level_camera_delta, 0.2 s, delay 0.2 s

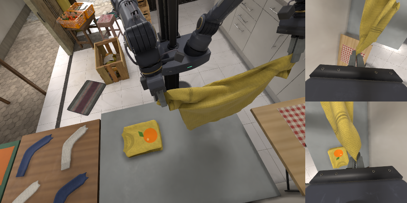R -24 438 260, 18 91 -36, 13 -39 -91, 3. L 394 375 351, 9 91 -41, -31 41 86, 2. Base. Camera 911, -12 85 52, 99 14 0

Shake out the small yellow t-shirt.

R489450491494499511497 L513510493500513494498
